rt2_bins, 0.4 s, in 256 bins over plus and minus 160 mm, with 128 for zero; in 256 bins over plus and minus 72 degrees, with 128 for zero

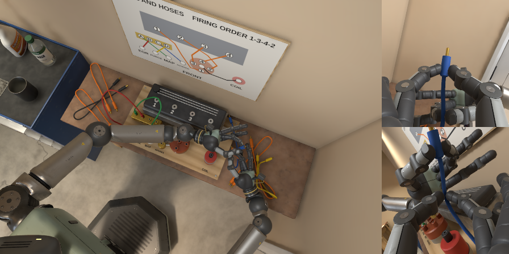R 679 -228 211, 41 88 26, 84 -25 -49, 1, tips 0 -11 146, 23 78 145, 0 8 148, -23 83 144. L 702 -231 269, 28 -92 26, -94 -21 25, 5, tips 0 11 143, 23 -93 137, 0 -11 147, -23 -92 138. Base. Camera 404 -226 1309, 23 18 -96, 61 -79 0

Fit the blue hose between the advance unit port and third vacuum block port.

0 128 128 128 128 128 128 239 128 96 140 128 144 119 128 168 149 128 137 122 128 128 128 128 128 128 255 128 129 129 128 135 132 128 128 128 128 134 132 128 128 128
